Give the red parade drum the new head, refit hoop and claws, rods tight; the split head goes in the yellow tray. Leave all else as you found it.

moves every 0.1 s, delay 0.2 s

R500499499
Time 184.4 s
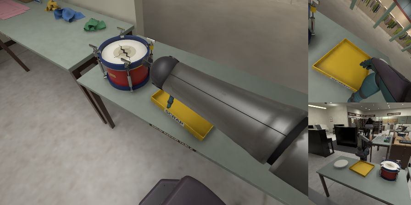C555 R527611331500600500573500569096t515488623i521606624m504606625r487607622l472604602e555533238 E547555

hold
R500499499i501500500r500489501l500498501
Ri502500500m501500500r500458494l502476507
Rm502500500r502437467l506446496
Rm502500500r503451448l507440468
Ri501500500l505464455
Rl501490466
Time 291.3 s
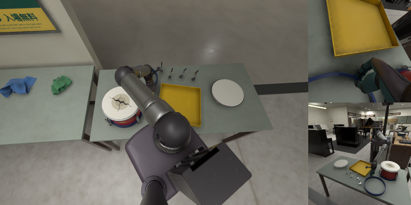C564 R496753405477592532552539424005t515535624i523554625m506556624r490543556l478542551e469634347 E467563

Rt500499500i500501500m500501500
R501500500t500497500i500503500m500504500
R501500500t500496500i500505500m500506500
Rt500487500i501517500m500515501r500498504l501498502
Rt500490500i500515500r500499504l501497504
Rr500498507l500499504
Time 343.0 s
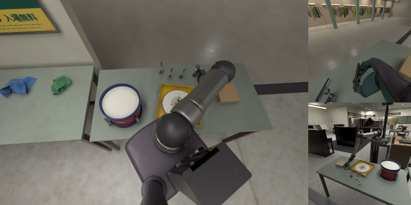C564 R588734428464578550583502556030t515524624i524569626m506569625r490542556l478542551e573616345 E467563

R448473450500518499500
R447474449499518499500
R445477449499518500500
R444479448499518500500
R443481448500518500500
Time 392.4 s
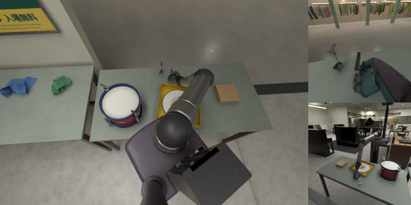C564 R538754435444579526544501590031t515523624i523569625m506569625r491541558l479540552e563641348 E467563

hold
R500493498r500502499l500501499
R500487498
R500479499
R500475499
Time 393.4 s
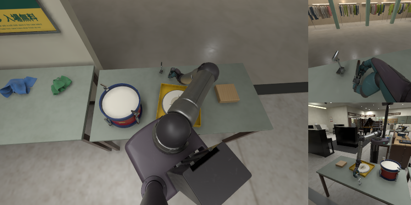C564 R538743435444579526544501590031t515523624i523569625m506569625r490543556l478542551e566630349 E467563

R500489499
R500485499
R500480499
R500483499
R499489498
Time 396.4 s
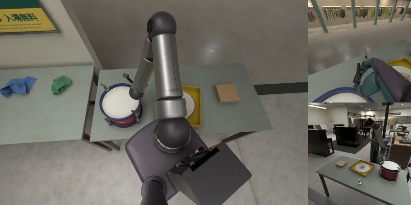C564 R470700383453579540566501575031t514524624i523569625m506569625r490543556l478542551e508581357 E467563

hold
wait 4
R501499500
R501500501
Re505502502
hold
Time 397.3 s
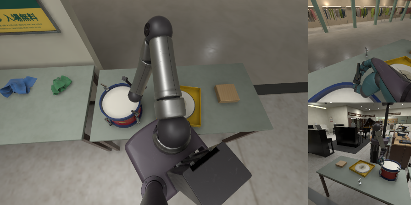C564 R469703382453579540565501576031t514524624i523569625m506569625r490543556l478542551e507584358 E467563

hold
R501499499
hold
Rt502517496
R500504498499501500500
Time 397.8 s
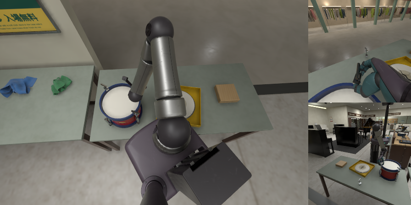C564 R469703382453579540565501576031t514524624i523569625m506569625r490543556l478542551e508585358 E467563

R500509497498502499500
R499511496499502498500
R499511496501501497500
R500511497
R500510498
R501510499500500500500
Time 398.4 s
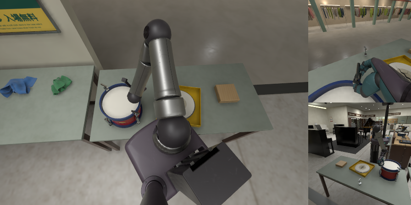C564 R469707381456580540567500574031t515524624i523569625m506569625r490543556l478542551e505589359 E467563

R501509500499500501500
hold
hold
hold
hold
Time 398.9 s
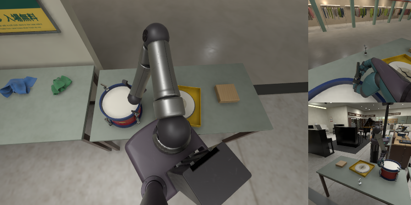C564 R469710381455580540567500574031t515524624i523569625m506569625r490543556l478542551e505592360 E467563

Rt502513497i499494499m500494498
Rt500504499i500498499m500498499
Rt500499500i500501500m500501500
Rt500497500i500503500m500503500
Rt500495500i500505500m500505500
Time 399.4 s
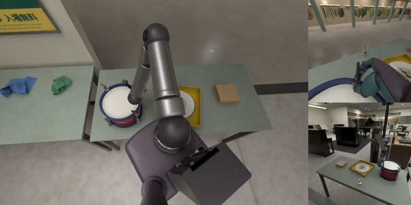C564 R469711381455580540567501574033t515522624i524570625m506570625r490543556l478542551e505592360 E467563

Rt500492500i500509500m500509500r500498504l500499504
Rt500494500i500506500m500507500r500499504l500499503
Rr500498507l501498506
Rl500499503
Rr500500503l500500503
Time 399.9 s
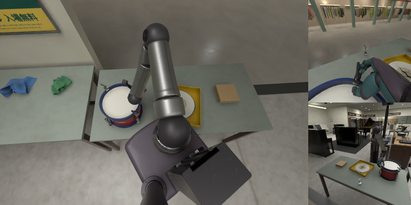C564 R469710381455580540567501574049t515515624i523578625m506579625r490541561l478540555e505592360 E467563

R501499499i500501500r500500502l500500502
R504495497r500500502l501499502
R507488494l501500501
R512477490498500498500r500500501l501500501
R515468487495500495500l500500501
R514462489492497489500
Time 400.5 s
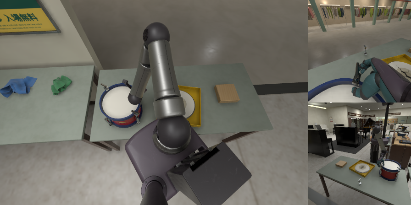C564 R470708381455580540567500574050t515514624i524579625m506580625r490541565l479539559e506588359 E467563

R510462494489493484500
R500469503488485479500
R491478512488478477500
R485486519488472476500
R483490524489468476500e487478481
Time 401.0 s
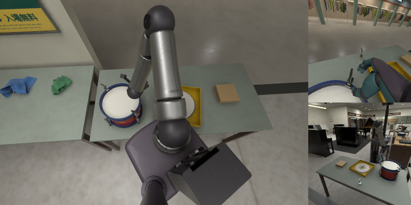C564 R474696378469592525559498580050t515514624i523579625m506580625r490541566l478539560e506567349 E467563

R481492525489467476500e485485484
R482493524490468478500e483490487
R486495517493476484500
hold
hold
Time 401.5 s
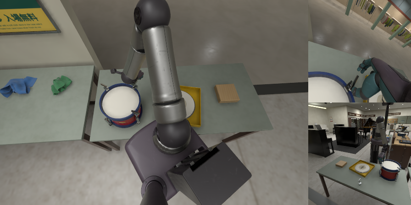C564 R468693386495600502520499598050t515514624i523579625m506580625r490541566l478539560e500561342 E467563

hold
hold
hold
R517504499
R530509499500500499500
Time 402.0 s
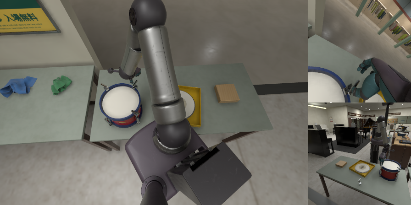C564 R467692388500600500512500599050t515514624i523579625m506580625r490541566l478539560e499560342 E467563

R530518499
R518523498
R502521495
R490513492
R477506495500497500500
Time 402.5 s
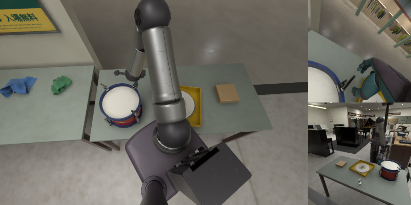C564 R474699387500600500512500599050t515514624i523579625m506580625r490541566l478539560e501565346 E467563

R468501502500494500500
R469500516500492500500
R477500528500490501500e496509505
R495500534500490501500e508508508
R512499532500490501500t504504500e519505509
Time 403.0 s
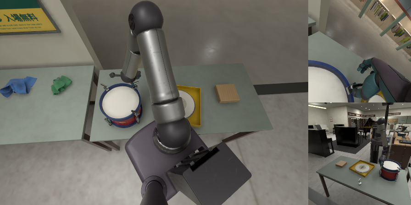C564 R464700390501600500504500600053t512511624i523579625m506580625r490541566l478539560e496568347 E467563

R527499520500491500500e529501508
R534499504501491500500t501506500e536499507
R531499486501490500500t498506500
R522500471500490500500
R503500464500490500500t495500500
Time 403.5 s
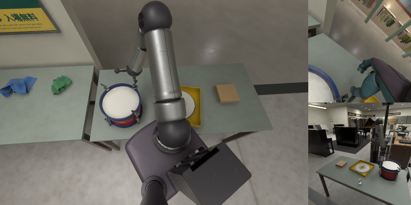C564 R472700397500600500491500600047t519517624i523579625m506580625r490541566l478539560e507568349 E467563

R486500465500490500500t495497500
R470500476500490500500t497495500
R463500491500490500500t500493500
R465500510500490500500t502493501
R473499524500490501500t505495501
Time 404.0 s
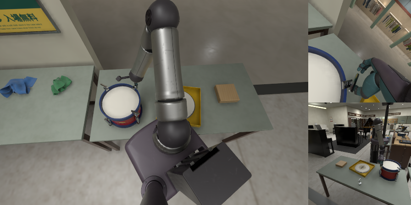C564 R467701387501600500478500597048t510516624i523579625m506580625r490541566l478539560e507567349 E467563

R491499532500490501500t506500501e506508506
R509499532500490501500t506504500e521508508
R525499521500490500500t503507500e536506508
R534499507501490500500t500508500
R532499488501490500500t497507499
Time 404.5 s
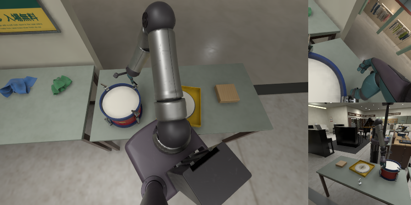C564 R464701396500600500464501593055t520509625i523579625m506580625r490541566l478539560e509570351 E467563

R524500473500490500500t495504499
R506500464500490500500t494499500
R488500463500490501500t495496500
R472500474500490501500t497494501
R463500489500490500500t500493501
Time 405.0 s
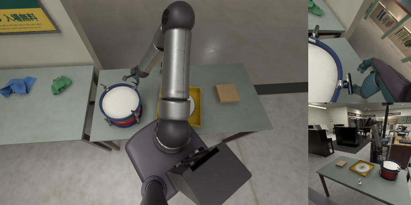C564 R470700388500600500452500588044t513520624i523579625m506580625r490541566l478539560e521570351 E467563

R465500507500490500500t503494501
R472499522500490500500t506498500
R490499531500491500500t507502500
R507498532500491500500t505506500
R524499522500491500500t502507500
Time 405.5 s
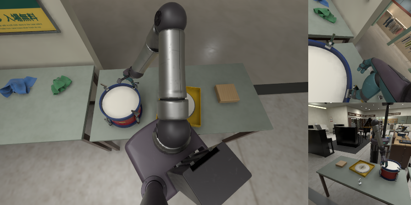C564 R458701390500600500440500580057t515508624i523579625m506580625r490541566l478539560e515571352 E467563

R533499509501490501500t499508500
R533499490501490501500t496506500
R526500474500490501500t494502500
R509500464500490500500t494498500
R491500462500490500500t496494500
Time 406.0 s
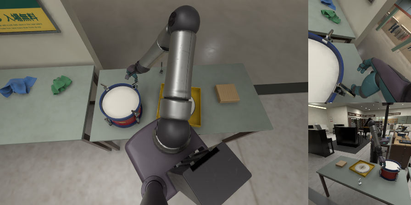C564 R468700393500600500430500571044t517521624i523579625m506580625r490541566l478539560e530574353 E467563

R474500472500490500500t499493500
R465500485500490500500t501493500
R465500504500490500500t504496501
R472499519500490500500t506500501
R488499530500490500500t506503501
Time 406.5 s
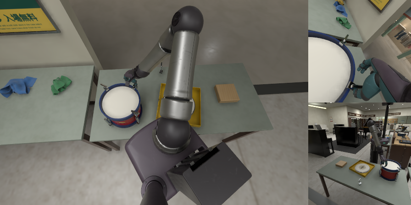C564 R460701384500600500421500561055t510509624i523579625m506580625r490541566l478539560e527574354 E467563

R505499532500491500500t504507500
R523499523500491500500t500508500
R534499510500491501500t497507499
R535499492t495504499
R529500478t494499500
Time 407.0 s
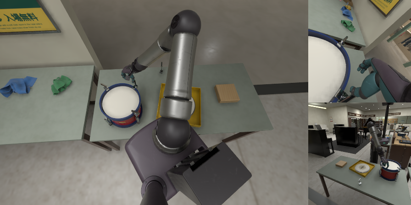C564 R461701393500600500413501550047t520518624i523579625m506580625r490541566l478539560e533579355 E467563

R516500472500498500500t495496500
R503500473t499497501
R498500480500497500500t502503500i500498500m500498500l500500499
R499500486500495500500t503509499i500495500m500495499r500500497l501500497
R502500491500495500500t504514498i500492500m500492499
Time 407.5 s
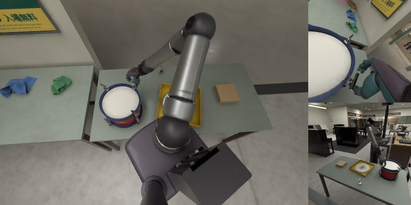C564 R467701385500600500411500546044t512520624i523579625m506579625r490541566l478539559e541578353 E467563

R503500494t504510499i500495500m500495499r500500497l501501497
R503500496t504510498i500496499m500496499r500500497l501501497
R502499497500502500500t503505499i500499500m500499500r500500497
R501499497500513500500t503506499i500499500m500499500r500500497l500500498
R500498499500527500500t503506499i499499500m500499500r500500497l500500498e475484499
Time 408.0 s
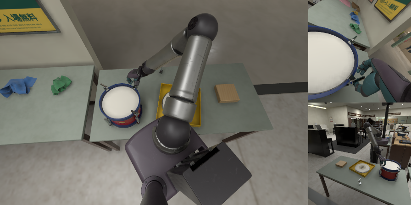C564 R468701383500600500409500542026t513530622i523571624m506571624r490540561l479540555e543579352 E467563

R499498499500540500500t503511498i499493499m500493499l500500498
R499499500500548500500t504511497r500501498l500501498
R499499501501552499500t504511497i500494499m500494499
R499498502501554499500t503493502i501502501m500501502r500500508l500499507e439487499
R499498502501555499500t504491502
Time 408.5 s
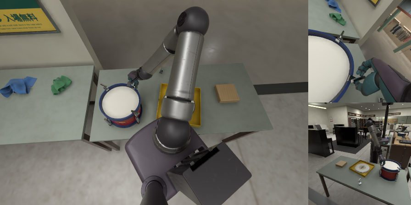C564 R468701383499600499441500580018t511533622i523564624m507567624r491541557l479541552e529573352 E467563

R501499502501555499500t507492502m499501502l500499506
R502500501500553499500t509496502
R502500501500549499500t511499501e463506500
R502500499500535499500t512500500
Rt514502500
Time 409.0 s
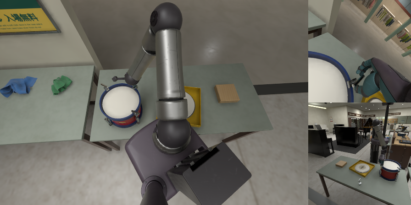C564 R468701384499600500508500600031t508522625i523567625m507569626r491541566l479539559e510571352 E467563

Rt517503501m498498500
Rt518503501m497497499
Rt520504501m496496499
Rt521504500m495495498
R503500499500496500500t527497500i500507501m495502499
R503499499500482500500t529496499m494502498
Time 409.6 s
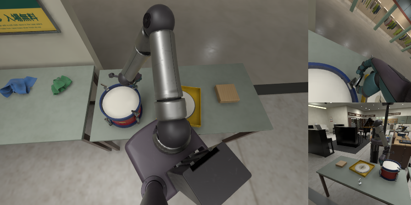C564 R468701384500600500523500597030t504524624i523567625m510571626r491541566l479539559e507572352 E467563

R503498498500470500500t529496499i500505500
R503496498500463500500t528496499m494502499e528492498
R503489499500466500500m494502500e529488494
R502479499500476500500t518501499e522480488
R509472506500488502500t507497499i500505500m496505499e521476484
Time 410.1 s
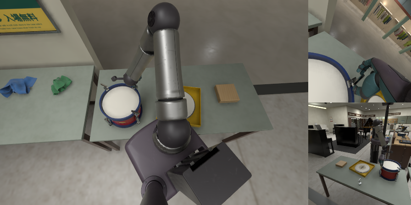C564 R468701384500600500489500599043t521517624i524574625m505575625r491541566l479539559e514570351 E467563

R520472516499499505500t488496502m501506500e527478484
R533481528498507509500t482497502m504504501e539490490
R544493538497513512500t484499501m505501501e550505498
R550507543497515513500t492500500e558520505
R552518544498516514500
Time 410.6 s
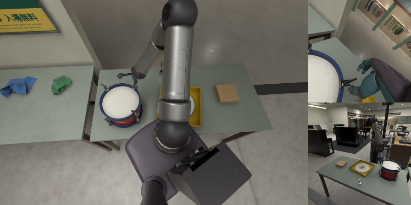C564 R474692389494600499479500598051t520514625i524579625m504580625r491541566l479539559e527563347 E467563

R552526544499515514500
R551530543499515514500
R551531543500515514500
R550531542501515514500
R551532542501516514500
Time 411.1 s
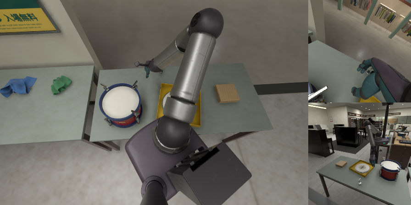C564 R493700407475597499500501600051t515514625i524579625m506580625r491541566l479539559e550579350 E467563

R551532542502516513500
R550532542502516513500
R549532541503516513500
R549533541504515513500
R548534540504515513500
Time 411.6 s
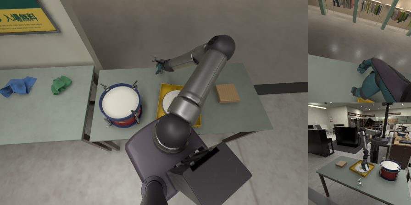C564 R512713425458590507521502598051t515514625i524579625m506580625r491541566l479539559e568603348 E467563

R547537539505515512500
R545541537505514512500
R536537528504512509500
R524524517
R511511507
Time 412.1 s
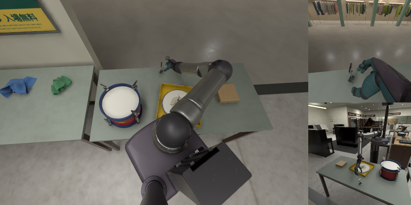C564 R530727442446581521539502592051t515514625i524579625m506580625r491541566l479539559e575631342 E467563

hold
R500500499501501500500
hold
hold
hold
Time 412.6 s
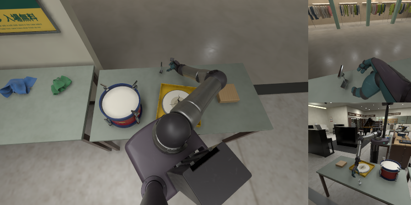C564 R535732445444579525544502590051t515514625i524579625m506580625r491541566l479539559e575636341 E467563

hold
hold
hold
R498498498
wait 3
R500499499
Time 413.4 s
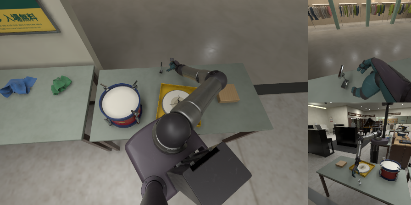C564 R534731445444579526544502590051t515514625i524579625m506580625r491541566l479539559e575636341 E467563

hold
hold
Re498497503
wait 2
Re497495504
hold
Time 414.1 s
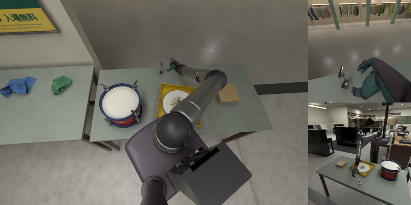C564 R534731445444579526544502590051t515514625i524579625m506580625r491541566l479539559e574635342 E467563

Re496493505
hold
Re496492504
Re495493506
Re494492507
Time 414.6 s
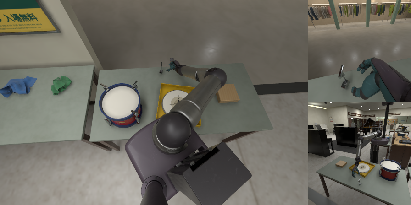C564 R534732445444579526544502590051t515514625i524579625m506580625r491541566l479539559e573633343 E467563

Re493492508
Re493491507
Re492490508
Re489487510
Re486487513
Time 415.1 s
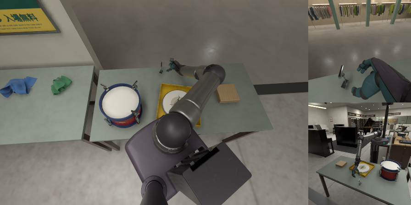C564 R534732445444579526544502590051t515514625i524579625m506580625r491541566l479539559e571630346 E467563

Re481482515
R499499499e476482518
Re472481519
Re466482521
Re461482521
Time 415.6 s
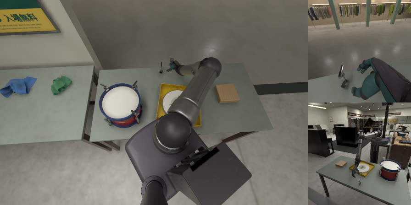C564 R534732445444579526544502590051t515514625i524579625m506580625r491541566l479539559e563623352 E467563

Re458486521
R499501500e458492518
R491511503e462509515
R481525507
R473536509
